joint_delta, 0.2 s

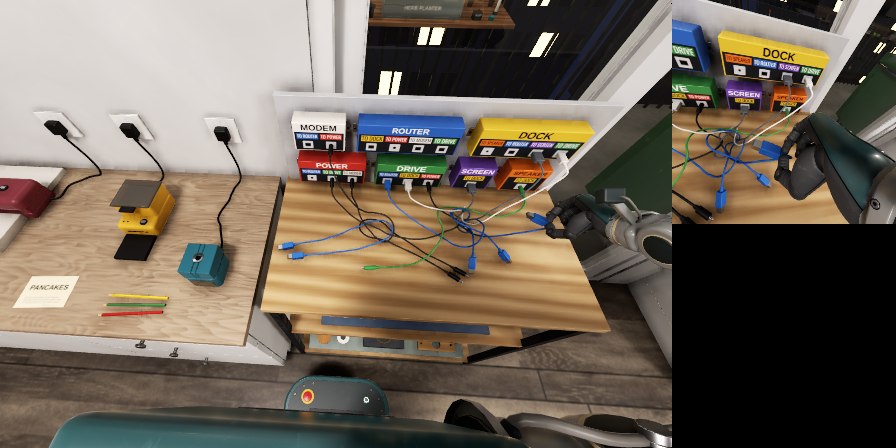R joints 27 99 -56 107 69 -19 60, 463 -439 160, 16 35 -92, 90 -43 0, 0, tips 17 37 106, 19 52 108, 7 45 63, -10 43 55, -22 42 51. Torso joints 758. Base. Head 3 57. Camera 121 -3 666, 54 3 -84, 5 -100 0

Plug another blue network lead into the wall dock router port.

R538484487533317414735500t501507497i501493495m500500501r500500500l500500500 B500500500 E499500
